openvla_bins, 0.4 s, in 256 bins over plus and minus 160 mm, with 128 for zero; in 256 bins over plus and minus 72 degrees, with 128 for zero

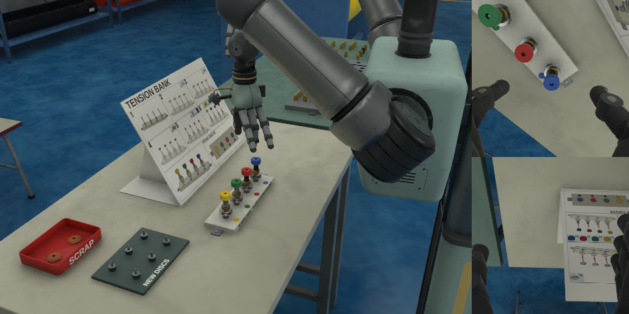R 21 -335 1509, 1 89 46, -30 44 -85, 126, tips 0 -75 145, 23 74 147, 0 74 147, -23 74 147. L 25 -54 1290, 2 90 43, -37 -39 84, 84, tips 0 51 145, 23 -102 129, 0 -50 147, -23 -102 129. Base. Camera 701, -1 -89 -46

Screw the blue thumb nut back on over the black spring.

128 128 128 128 128 128 255 128 128 128 128 128 128 128 128 128 128 128 128 114 117 115 127 58 92 240 128 138 128 128 128 128 128 117 128 128 128 128 128 128 128
